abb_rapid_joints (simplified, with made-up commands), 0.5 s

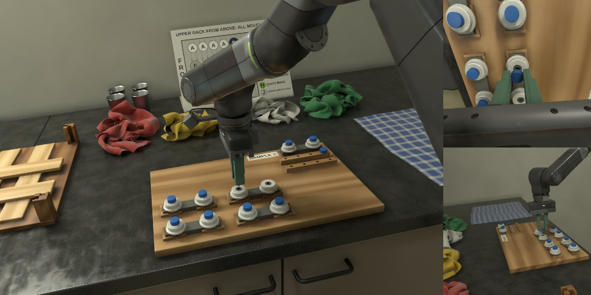R joints -39 52 65 0 63 116, 573 335 938, 0 0 -100, 97 22 0, 17. Torso joints 486. Base. Camera -99 319 1375, 88 6 -48, 3 -100 -8
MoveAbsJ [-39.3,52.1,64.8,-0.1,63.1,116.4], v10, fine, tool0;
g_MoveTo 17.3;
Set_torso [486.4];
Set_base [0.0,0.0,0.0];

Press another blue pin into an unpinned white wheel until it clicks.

MoveAbsJ [-39.3,53.1,64.9,-0.1,62.1,116.4], v30, fine, tool0;
g_MoveTo 0.0;
